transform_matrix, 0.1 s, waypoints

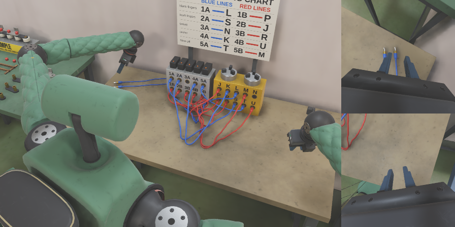R 679 -329 179, 33 28 -90, 65 -76 0, 27. L 764 667 94, -24 43 -87, 87 49 0, 34. Base. Camera -257 -527 1076, 58 49 -65, 62 -78 -3
right matrix: 0.690 0.647 0.325 0.679 0.584 -0.763 0.277 -0.329 0.428 -0.001 -0.904 0.179; gripper: 0.027
left matrix: -0.428 0.872 -0.239 0.764 0.760 0.490 0.427 0.667 0.489 0.001 -0.872 0.094; gripper: 0.034
base: 0.000 0.000 0.000

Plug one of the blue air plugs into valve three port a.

right matrix: 0.695 0.641 0.327 0.679 0.578 -0.768 0.276 -0.330 0.428 -0.003 -0.904 0.179
left matrix: -0.569 0.754 -0.328 0.763 0.656 0.657 0.372 0.669 0.496 -0.004 -0.868 0.058
base: 0.000 0.000 -0.001
